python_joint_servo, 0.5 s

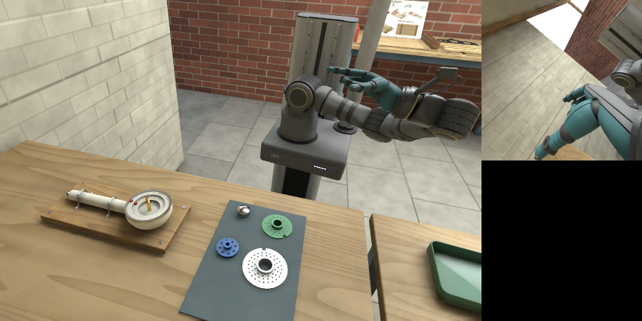R joints -81 100 -126 79 4 98 151, 397 122 333, 53 -83 17, -84 -54 1, 60, tips 13 -10 103, 13 88 104, 5 37 64. Torso joints 495. Base. Camera 972 146 518, -75 -30 -59, -39 92 3
arm.servo_j([-1.406, 1.751, -2.202, 1.387, 0.078, 1.709, 2.629])
arm.gripper.move(0.060)
arm.move_thumb(0.013, -0.010, 0.103)
arm.move_index(0.013, 0.088, 0.104)
arm.move_middle(0.005, 0.037, 0.064)
torso.move(0.495)
base.move(0.000, 0.000, 0.000)

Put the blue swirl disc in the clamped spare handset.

arm.servo_j([-1.419, 1.685, -2.117, 1.439, 0.154, 1.580, 2.522])
arm.move_index(0.013, 0.089, 0.104)
arm.move_middle(0.005, 0.037, 0.063)
